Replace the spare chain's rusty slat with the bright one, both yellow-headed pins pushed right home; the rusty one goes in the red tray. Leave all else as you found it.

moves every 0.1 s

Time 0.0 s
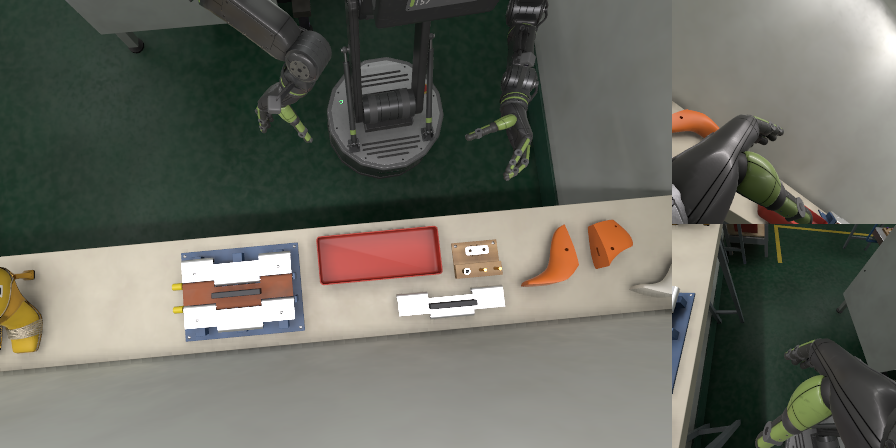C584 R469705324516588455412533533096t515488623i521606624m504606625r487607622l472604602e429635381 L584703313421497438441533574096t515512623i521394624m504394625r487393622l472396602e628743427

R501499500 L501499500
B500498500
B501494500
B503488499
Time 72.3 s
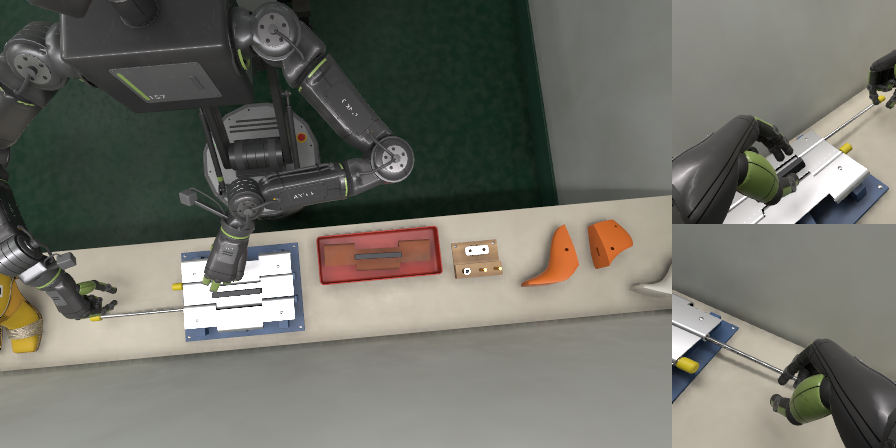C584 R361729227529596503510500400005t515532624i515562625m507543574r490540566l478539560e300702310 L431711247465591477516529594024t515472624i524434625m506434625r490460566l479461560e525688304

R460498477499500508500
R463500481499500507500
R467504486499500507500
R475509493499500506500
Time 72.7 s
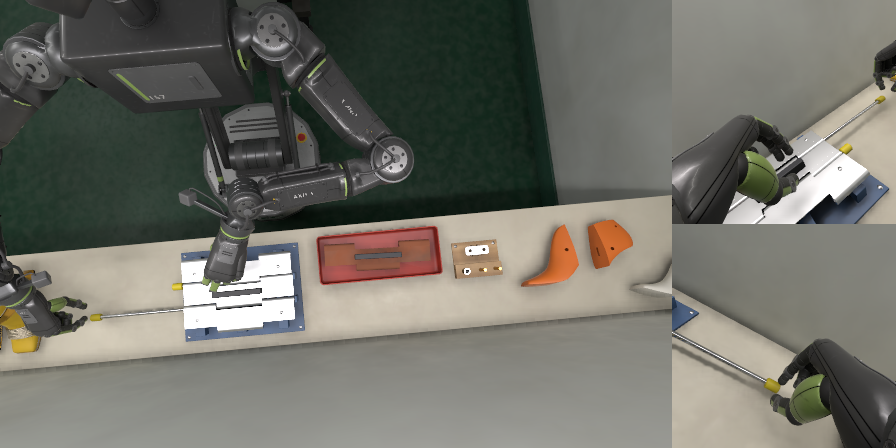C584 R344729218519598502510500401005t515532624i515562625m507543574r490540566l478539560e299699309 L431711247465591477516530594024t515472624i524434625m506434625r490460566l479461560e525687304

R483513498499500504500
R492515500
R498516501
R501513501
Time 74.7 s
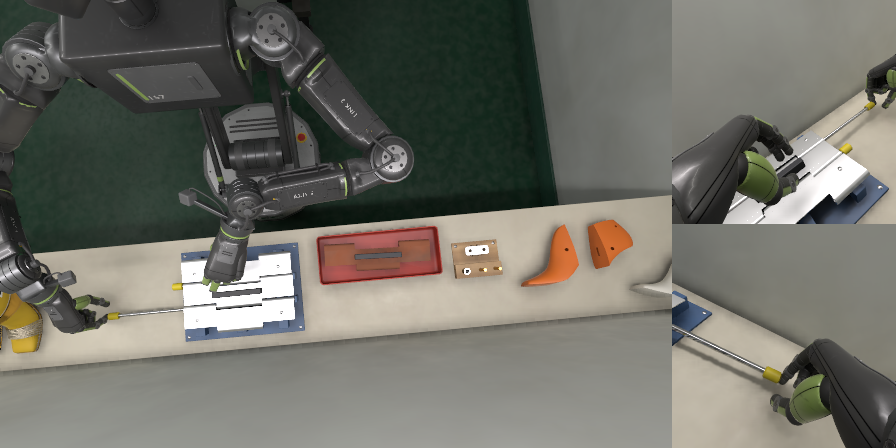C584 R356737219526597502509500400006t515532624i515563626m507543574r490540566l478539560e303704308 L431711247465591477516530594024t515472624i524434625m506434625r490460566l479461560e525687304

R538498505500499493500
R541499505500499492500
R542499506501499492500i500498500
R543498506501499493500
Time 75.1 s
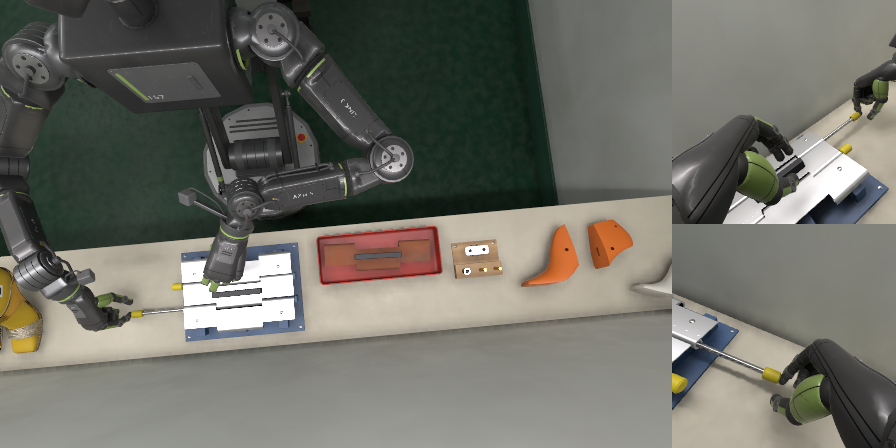C584 R371737221535594503509500400006t515532624i515562626m507543574r490540566l478539560e308709306 L431711247465591477516529594024t515472624i524434625m506434625r490460566l479461560e525687304

R543498506500499493500
R542499506500499492500
R540499506501499492500
R538499505501499493500e520513493
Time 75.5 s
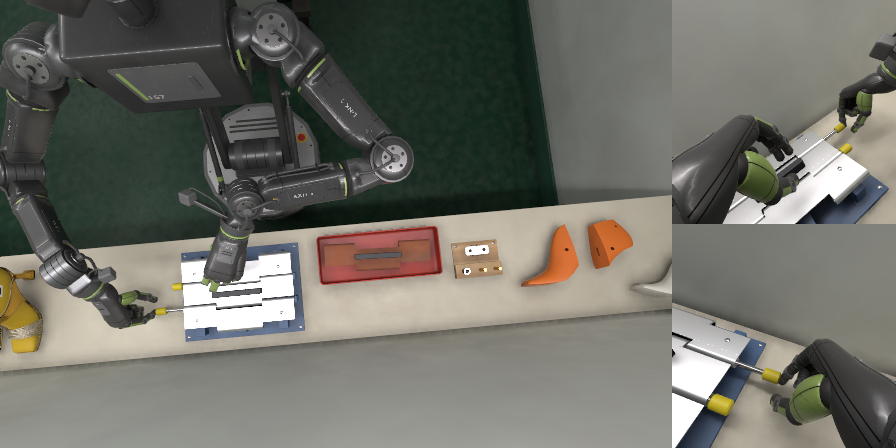C584 R386737222543590504509500400005t515532624i515562626m507543574r490540566l478539560e315713303 L431711247465591477516529594024t515472624i524434625m506434625r490460566l479461560e525687304

R535498505e519512493
R530498505500499497500
R525498504i500498499
R519498503
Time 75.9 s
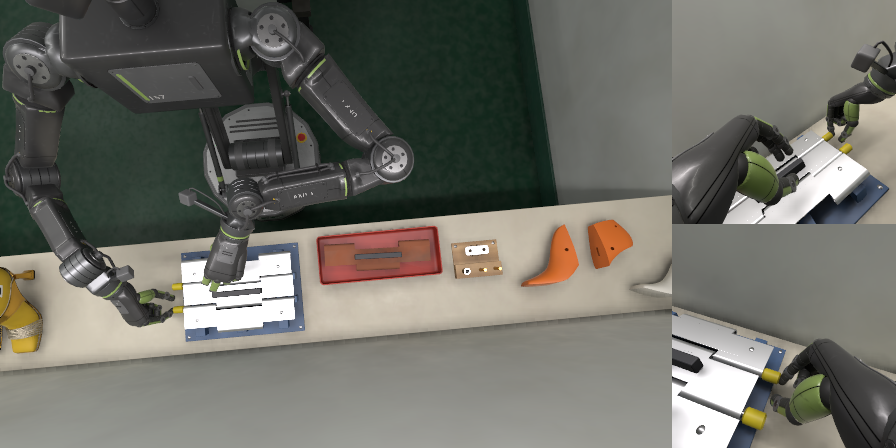C584 R395738223546589504509500400005t515532624i515561625m507543574r490540566l478539560e321717300 L431711247465591477516530594024t515472624i524434625m506434625r490460566l479461560e525687304

R513498503
hold
R512497504i500499500
hold
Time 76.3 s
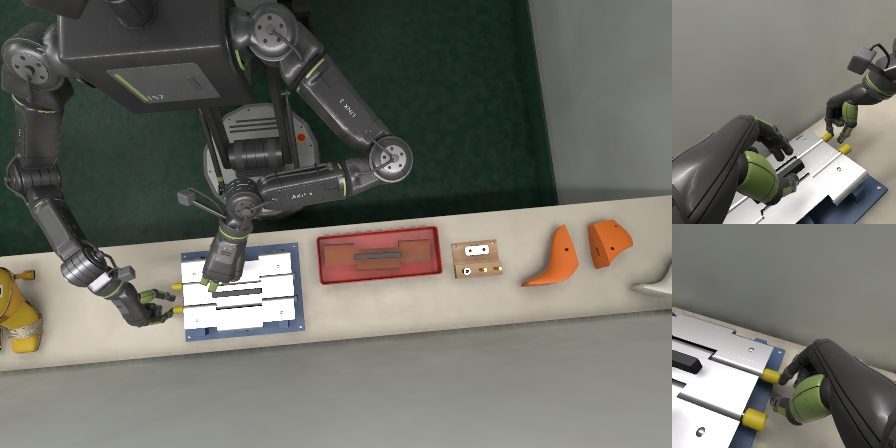C584 R395738223545589504508500400005t515532624i515561625m507543574r490540566l478539560e322717300 L431711247465591477516530594024t515472624i524434625m506434625r490460566l479461560e525687304

hold
hold
R502496502t500495500i500504499
R492494501t500494500i500506499 Lt500507500i500494500m500493500
R482488502498498499500t500483500i500519499 L501498502t500513500i500487500m500487500
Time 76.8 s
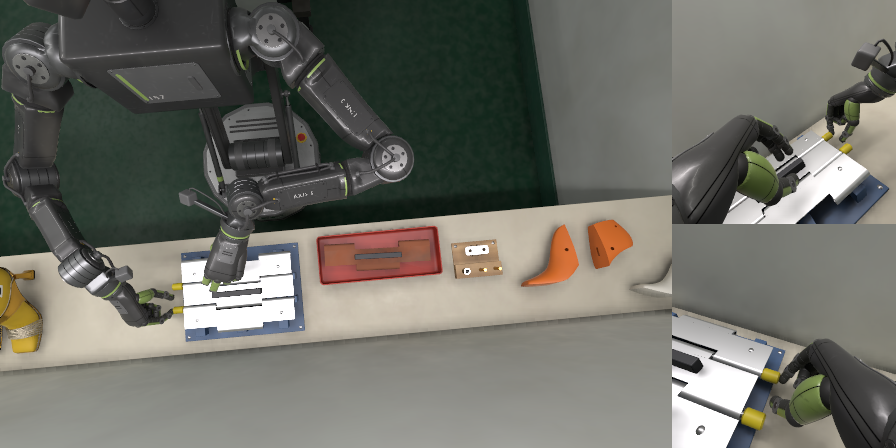C584 R395737223546589505509500400010t515529624i515565625m507543574r490540566l478539560e320716300 L432711247465591477516530594026t515474624i524432625m507433625r490460566l479461560e526687305

R475481505498499501500i500518500 L498496503m500488500
R472473512496500502500i500511501 L495492504
R474467517495500502500i500502501e476487514 L494490506501500500500
R476465522494500503500 L495488507
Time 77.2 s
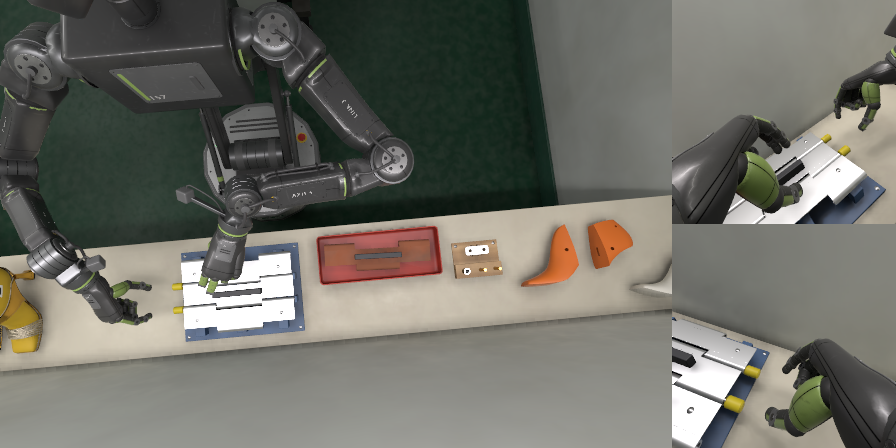C584 R384726227545590500510495401032t515515624i515581625m507543574r490540566l478539560e310710305 L430708248465591478516529594049t515485624i524421625m507421625r490460566l479461560e524686303

R478463525493500504500i500498500 L496488507
R479462526493500504500i500499500 L496487507
R480464524494500503500 L495488507501500500500
R485473518496500502500 L496491505
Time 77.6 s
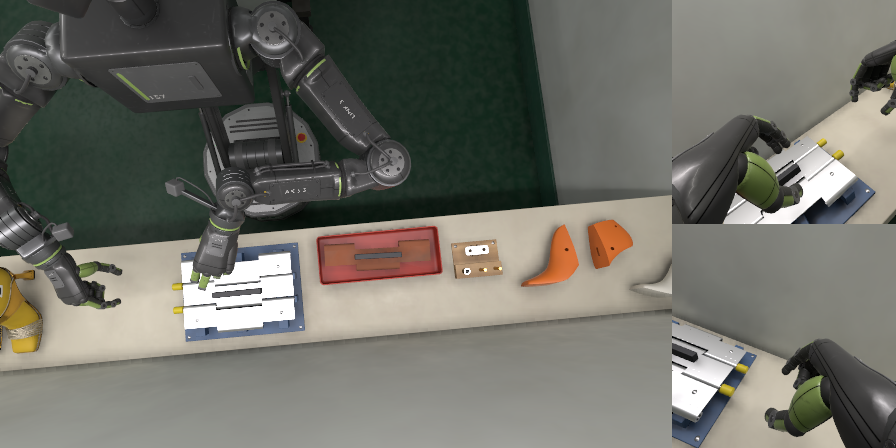C584 R374711237540591490509485402032t515514624i515579626m507543574r490540566l478539560e299701313 L428703251465591479516528595050t515485624i524421625m507421625r490460566l479461560e523684300

R490483511497500501500 L498494503
R496492505
R500496502 L501498501
hold
